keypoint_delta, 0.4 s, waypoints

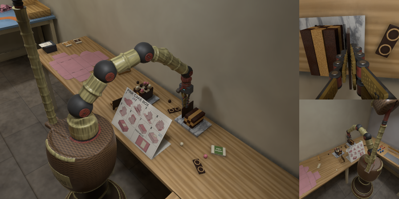R 341 1082 1218, 15 98 -9, -67 17 72, 5. Base. Camera 1222, 4 65 76, 100 -7 0

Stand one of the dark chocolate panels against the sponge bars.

R503516496498500504505498497 B500500500
